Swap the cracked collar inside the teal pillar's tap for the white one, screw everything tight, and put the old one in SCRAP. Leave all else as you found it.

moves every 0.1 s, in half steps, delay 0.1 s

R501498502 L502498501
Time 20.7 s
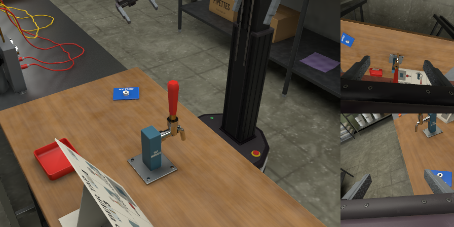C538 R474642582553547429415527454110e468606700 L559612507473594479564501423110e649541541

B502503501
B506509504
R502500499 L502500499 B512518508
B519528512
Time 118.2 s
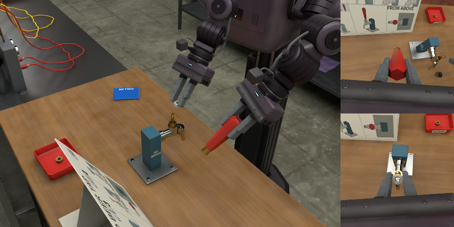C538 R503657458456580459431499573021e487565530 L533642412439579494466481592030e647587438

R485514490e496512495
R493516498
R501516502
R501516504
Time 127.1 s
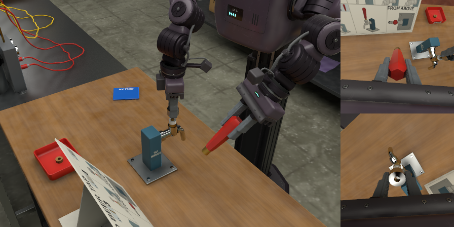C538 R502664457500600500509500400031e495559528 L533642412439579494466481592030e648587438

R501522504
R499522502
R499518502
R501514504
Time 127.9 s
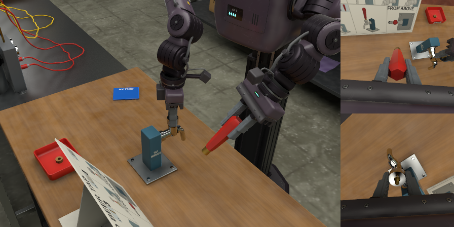C538 R502671457500600500509500400031e493565526 L533642412439579494466481592030e648587438

hold
R501502502499536498500
R501502502499572498500
R501502502498592501500
R501502502498604501500
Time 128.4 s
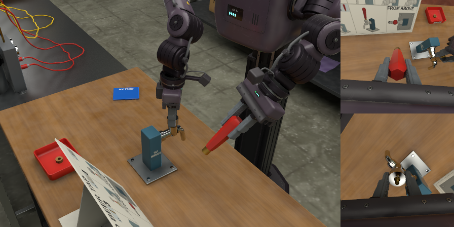C538 R502671457500600500482500402031e491567526 L533642412439579494466481592030e648587438

R501502502500610500500
R501502502498610501500
R501502502498610501500
R501502502498610501500
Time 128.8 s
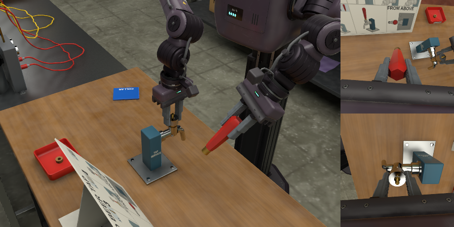C538 R502671457500600500416500445031e486574526 L533642412439579494466481592030e648587438

R501502502498610501500
R501502502500610500500e495520497
R501502502500610500500e503506495
R499502502498610501500e503504495
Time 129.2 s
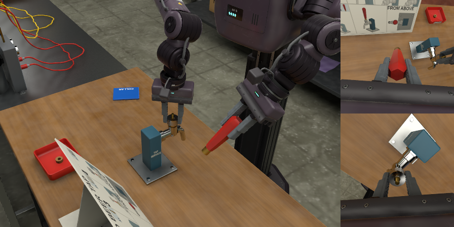C538 R502671457500600500403500526031e483579526 L533642412439579494466481592030e648587438

R499502502498610501500e503500497
R499502502500608500500e503506495
R499502502500610500500e503506495
R499502502500610500500e505500496
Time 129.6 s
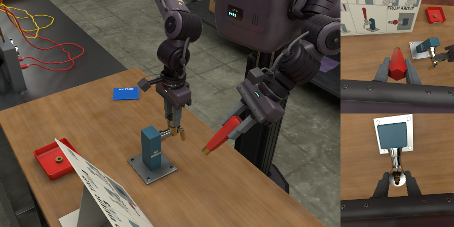C538 R502671457500600500454500589031e483579526 L533642412439579494466481592030e648587438

R499502502500610500500e503502497
R499502502500610500500e503504495
R499502504500610500500e501508496
R499502504500610500500e503506495
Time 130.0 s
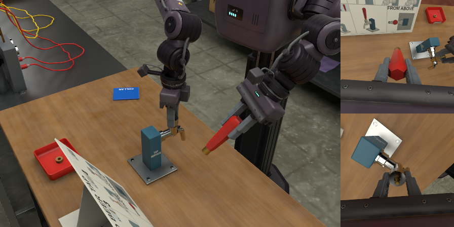C538 R502671457500600500535500594031e483579526 L533642412439579494466481592030e648587438

R499502504500610500500e505504495
R499502504500604500500e503506495
R499502504500578500500e505502495
R499502504500552500500e507498494
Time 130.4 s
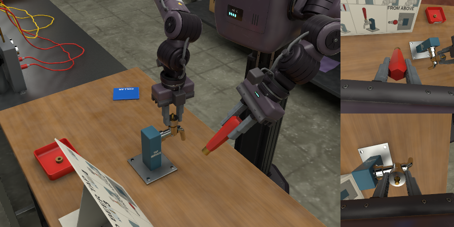C538 R502671457500600500592500538031e482579526 L533642412439579494466481592030e648587438

R499502504500540500500
R499502504500538500500
R499502504500538500500
R499502504500540500500e507500494
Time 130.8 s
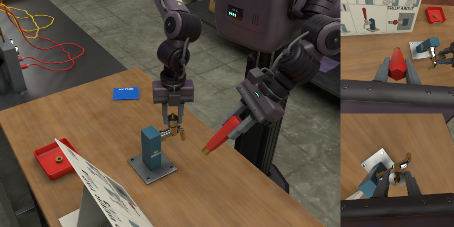C538 R502671457500600500600500505031e482580526 L533642412439579494466481592030e648587438

R499502504500556500500e507496496
R499502504500568500511
R499502504500546500500
R499502504500516500500
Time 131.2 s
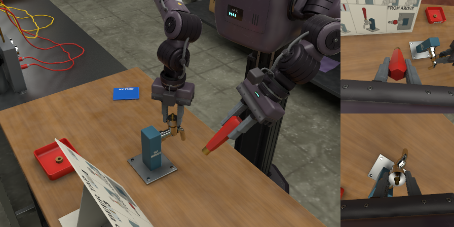C538 R502671457500600500594500465031e482580526 L533642412439579494466481592030e648587438

hold
hold
hold
hold
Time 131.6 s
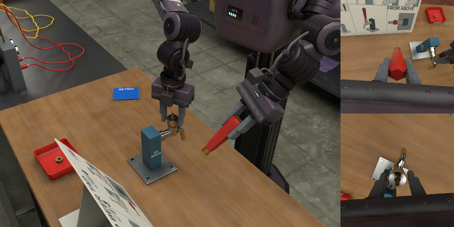C538 R502672457500600500591500458042e482581526 L533642412439579494466481592030e648587438

hold
R501498504500454500500
R501498504500408500500e517478493
R501498504500394500500
R501496504500392500500e522470496
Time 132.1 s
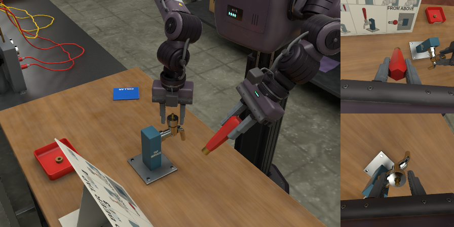C538 R502672457500600500600500502042e483578526 L533642412439579494466481592030e648587438

R499498502500392500500
R499498502500392500500
R501498504500392500500e524472495
R501498504500392500500
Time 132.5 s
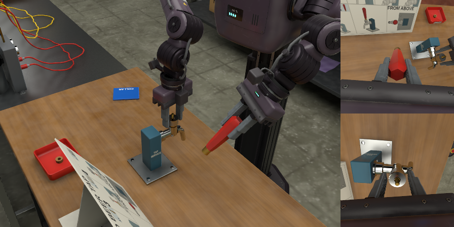C538 R502672457500600500565500576042e487572526 L533642412439579494466481592030e648587438

R499498504500392500500
R501498502499392498500e516488498
R499498502499392498500e506498498
R499498504498392501500e503500497
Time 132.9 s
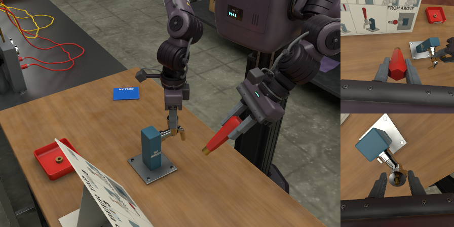C538 R502672457500600501488499599042e491566525 L533642412439579494466481592030e648587438

R499498504498392501500e501504496
R501498504500392500500e503506495
R501498502500392500500e505504495
R501498502500392500500e503504495
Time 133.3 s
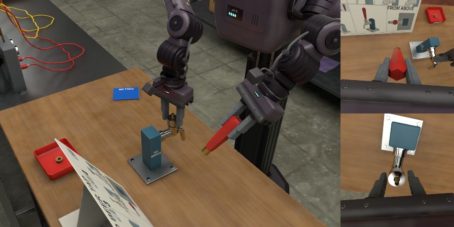C538 R502672457500600500418500557042e491566526 L533642412439579494466481592030e648587438

R501498504500392500500e501504496
R501500504500392500500e501504498
R499498502500392500500e505502496
R499498502500392500500e503502497
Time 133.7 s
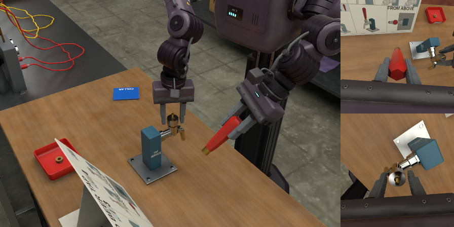C538 R502672457500600500403500478042e491566526 L533642412439579494466481592030e648587438

R501498504499392498500e501502498
R501500504499392498500e501504498
R499498504500390500500e503504495
R499498504500394500460e503502495
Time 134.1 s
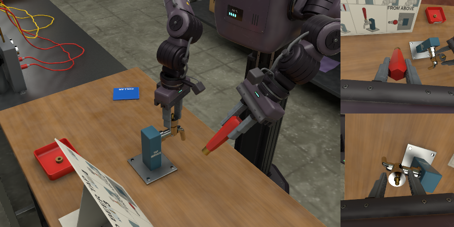C538 R502671457500600500451500413042e492566526 L533642412439579494466481592030e648587438

R501498502500416500460
R501498504500440500460
R501498504500466500500
hold
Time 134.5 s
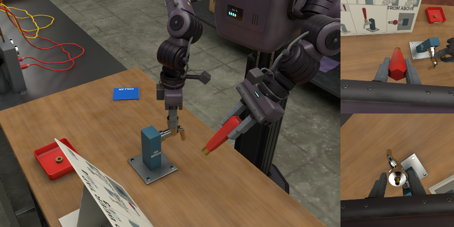C538 R502671457500600500507500400040e493564525 L533642412439579494466481592030e648587438

R499498502498500501467
hold
hold
hold
R499498504500536500500
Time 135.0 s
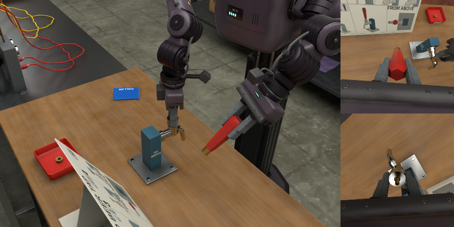C538 R502671457500600500509500400031e494564526 L533642412439579494466481592030e648587438

R499498504500572500500
R499498504498592501500
R499498504498604501500
R499498502500608500500
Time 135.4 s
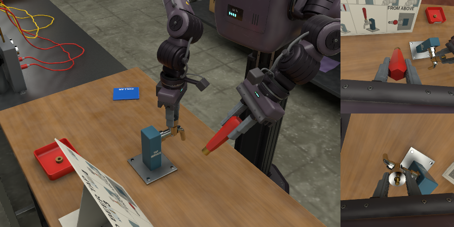C538 R502671457500600500454500411031e490567526 L533642412439579494466481592030e648587438

R499498502500608500500
R499498502498608501500
R499498502500608500500
R499498504500608500500
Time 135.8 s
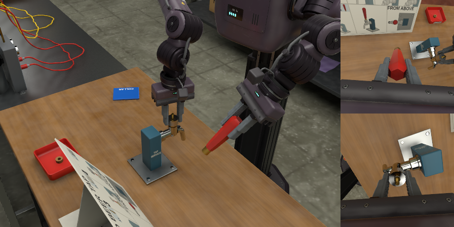C538 R502671457500600500403500474031e485574526 L533642412439579494466481592030e648587438

R499498504498608501500
R499498504500608500500e500516494
R499498504500608500500e509498493
R499498504501608502500e507502494
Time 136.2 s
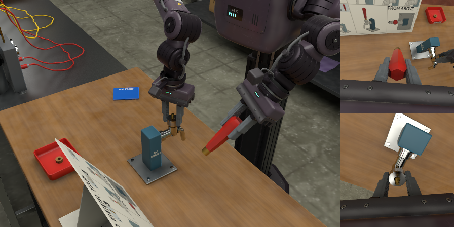C538 R502671457500600500416500555031e482579526 L533642412439579494466481592030e648587438

R499498504501608502500e506504492
R499498504500608500500e505504495
R499498504500608500500e507500494
R499498504500608500500e509496493
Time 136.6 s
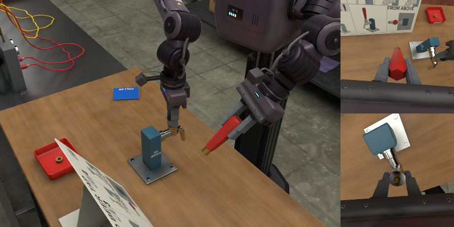C538 R502672457500600500485500599031e482579526 L533642412439579494466481592030e648587438

R499498504500608500500e505502495
R499498504500608500500e506506492
R499498504500608500500e507500494
R499498504500608500500e505502495
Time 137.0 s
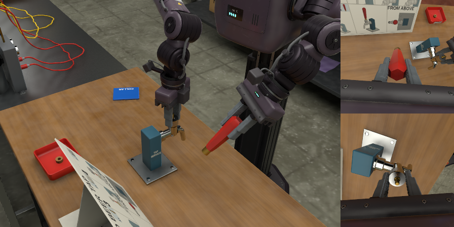C538 R502672457500600500563500578031e482579526 L533642412439579494466481592030e648587438

R499498504500604500500e507500494
R499498504500578500500
R499498504500550500500
R499498504500538500500e507500494
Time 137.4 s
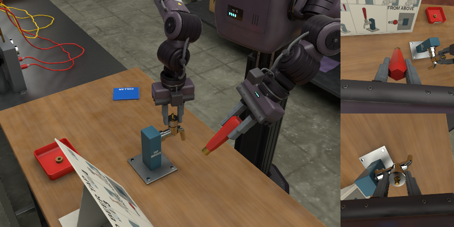C538 R502672457500600500598500522031e482580526 L533642412439579494466481592030e648587438

R499498504500536500500e510492493
R499498504500534500500
R499498504500538500500
R499498504500556500500e505504495
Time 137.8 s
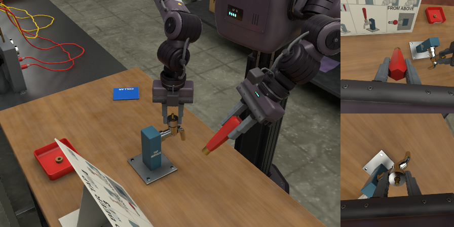C538 R502672457500600500600500493031e482579526 L533642412439579494466481592030e648587438

R499498504500566500511e507500494
R499498504500544500500
hold
R499498504500502500500
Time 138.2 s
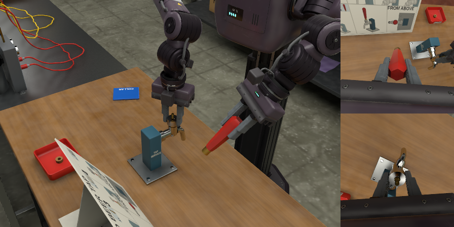C538 R502672457500600500591500458031e482580526 L533642412439579494466481592030e648587438

hold
hold
hold
hold
hold
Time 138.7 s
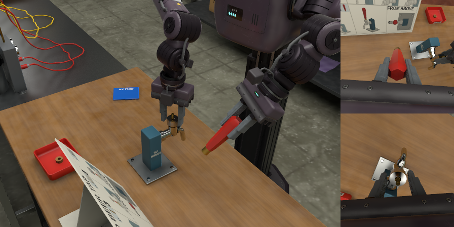C538 R501672457500600500591500458042e482580526 L533642412439579494466481592030e648587438

R501498502500454500500e513486494
R501498504500406500500
R501498504500392500500
R501500504500392500500e522472496
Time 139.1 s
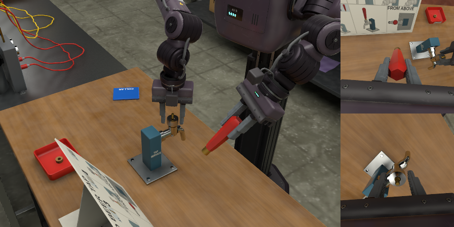C538 R502672457500600500600500502042e483577526 L533642412439579494466481592030e648587438

R501500504500392500500
R499498504500392500500
R499498502500392500500e526474495
R501498502500392500500
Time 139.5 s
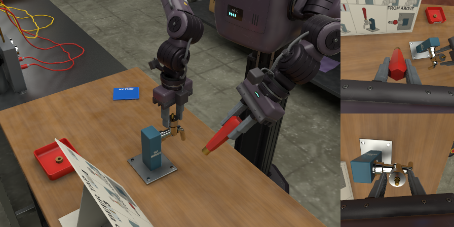C538 R502672457500600500565500576042e488571526 L533642412439579494466481592030e648587438

R501498504500392500500e517486495
R499498504499392498500e506496498
R501498504499392498500e505498496
R499498502498392501500e503502497
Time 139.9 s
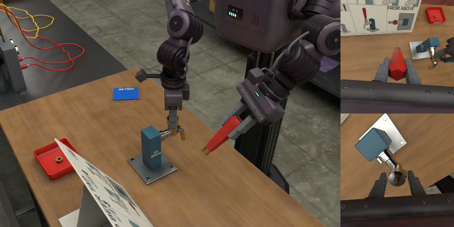C538 R502672457500600501488499599042e491566526 L533642412439579494466481592030e648587438

R501498502498392501500e503504495
R501498504500392500500e503506495
R501498504500392500500e503504495
R501500504500392500500e501506496
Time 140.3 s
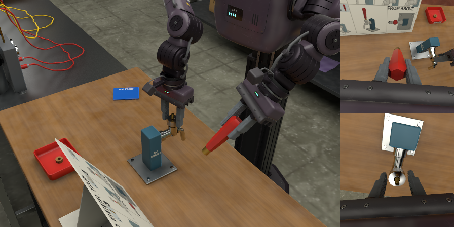C538 R502672457500600500418500557042e491566526 L533642412439579494466481592030e648587438

R499500502500392500500e503504495
R499498502500392500500e505502496
R501498504500392500500e503502497
R501498504500392500500e501506496
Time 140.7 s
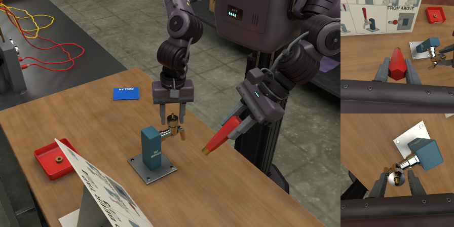C538 R502672457500600500403500477042e492566526 L533642412439579494466481592030e648587438

R499498504500392500500e501504496
R499498502500392500500e501506496
R501498502499392498500e503504497
R501500504499396498460e505502496
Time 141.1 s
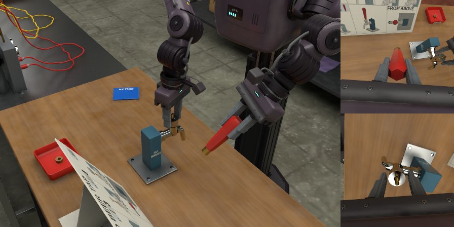C538 R502672457500600500452500412042e491566526 L533642412439579494466481592030e648587438

R501498504500414500460
R501498504500440500460
R501498504500468500500
hold
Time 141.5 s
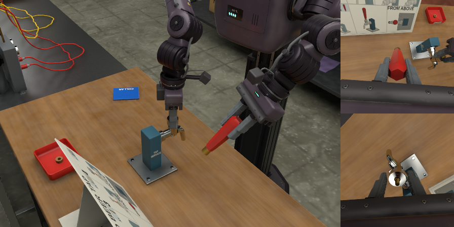C538 R502672457500600500507500400040e493564526 L533642412439579494466481592030e648587438

R499500502500498500467
hold
hold
hold
R499500502498536501500
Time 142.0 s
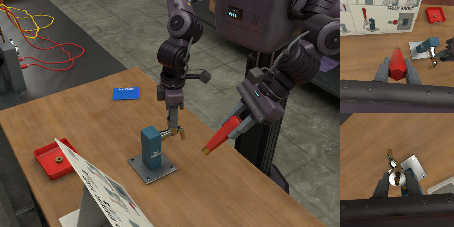C538 R502672457500600500509500400031e494564525 L533642412439579494466481592030e648587438

R499500502498574501500
R499500502500594500500
R499500504500604500500
R499500504498608501500
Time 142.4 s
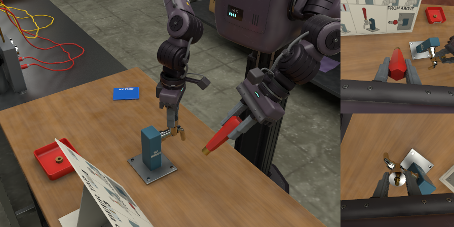C538 R502672457500600500464500407031e490567526 L533642412439579494466481592030e648587438

R499500504500608500500
R499500504500608500500
R499500504500608500500
R499500504500608500500
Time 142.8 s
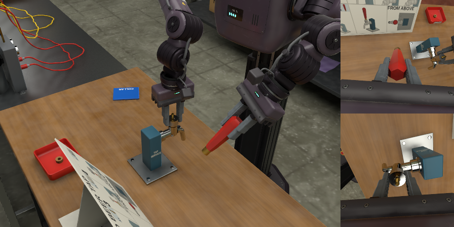C538 R502672457500600500407500464031e485574526 L533642412439579494466481592030e648587438

R499500504500608500500
R499500504500608500500e500514494
R499500504500608500500e504506493
R499500504500608500500e505502495
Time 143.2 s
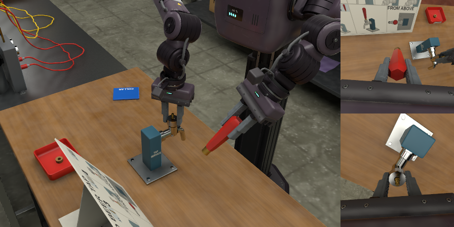C538 R502672457500600500411500546031e482579526 L533642412439579494466481592030e648587438

R499500504500608500500e509498493
R499500504500608500500e507500494
R499500504500608500500e504506493
R501500504500608500500e504506493
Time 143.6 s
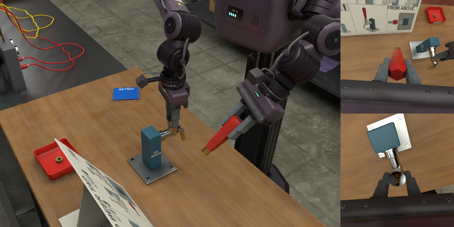C538 R502672457500600500474500597031e482579526 L533642412439579494466481592030e648587438

R501500504500604500500e505504495
R501500504500578500500e507500494
R501500504500550500500e509498493
R501500504500538500500
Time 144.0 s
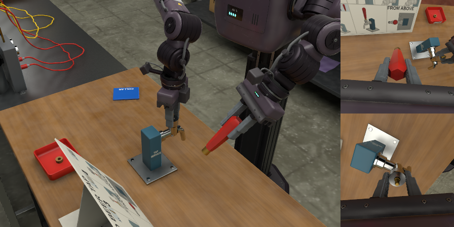C538 R502672457500600500546500589031e482579526 L533642412439579494466481592030e648587438

R501500504500536500500
R499500504500534500500
R499500504500534500500e507500494
R501500504500536500500e509492495
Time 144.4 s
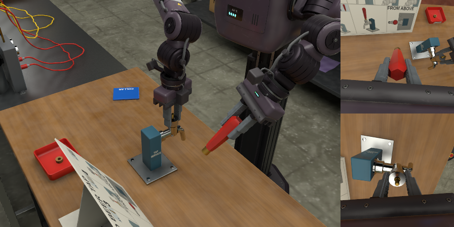C538 R502672457500600500569500572031e482580526 L533642412439579494466481592030e648587438

R501500502500536500500
R501500502500536500500
R501500502500536500500
R499500502500536500500e505498496
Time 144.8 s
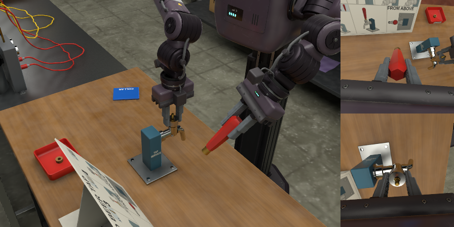C538 R502672457500600500586500550031e482580526 L533642412439579494466481592030e648587438

R501498502500492500500e505500496
hold
hold
hold
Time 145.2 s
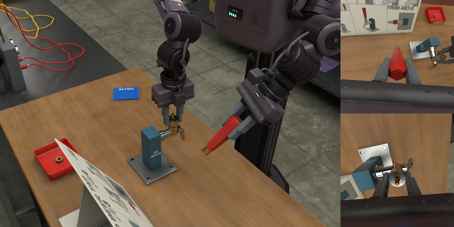C538 R502672457500600500588500547031e482581526 L533642412439579494466481592030e648588438

hold
R501498502500536500500e506492498
R501498502498572501500
R501498502498582501500e503500497
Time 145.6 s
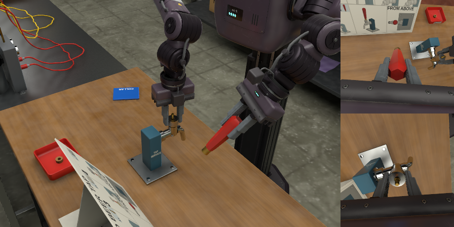C538 R502672457500600500596500529031e482580526 L533642412439579494466481592030e648587438

R501498502500584500500e505500496
R499498502500584500500e505498496
R499498502498578501511
R499498502498548501500
